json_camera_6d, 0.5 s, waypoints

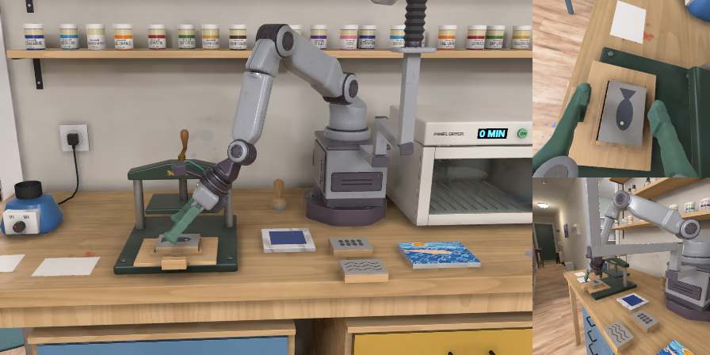R -193 105 1071, -66 72 22, -2 -31 95, 78. Camera 491, 0 -96 -28
{"arm": {"position": [-0.193, 0.105, 1.071], "rotation": [-0.749, -0.625, -0.218, -0.016, -0.312, 0.950], "gripper": 0.078}}

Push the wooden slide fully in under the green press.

{"arm": {"position": [-0.187, 0.127, 0.999], "rotation": [-0.716, -0.695, -0.055, 0.244, -0.324, 0.914], "gripper": 0.025}}
